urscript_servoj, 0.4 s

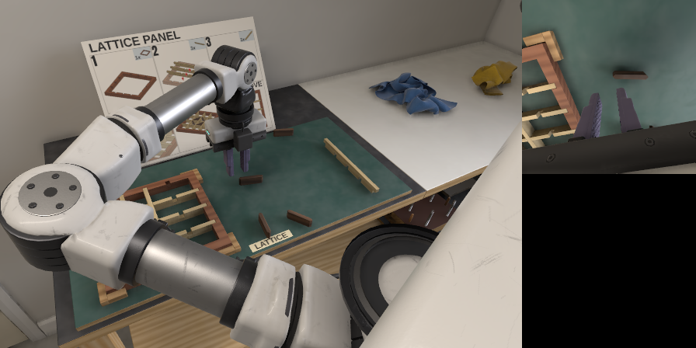R joints -35 103 83 112 76 91 -59, 653 -172 80, 0 1 -100, -34 -94 -1, 22. Torso joints 583. Camera 233 204 567, 51 -55 -67, -72 -69 2
servoj([-0.6104, 1.7949, 1.4535, 1.9631, 1.3202, 1.5968, -1.0239])
rq_move(204)
set_torso([0.583])

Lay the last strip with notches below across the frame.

servoj([-0.3594, 1.8163, 1.4944, 1.9063, 1.3120, 1.5590, -1.2026])
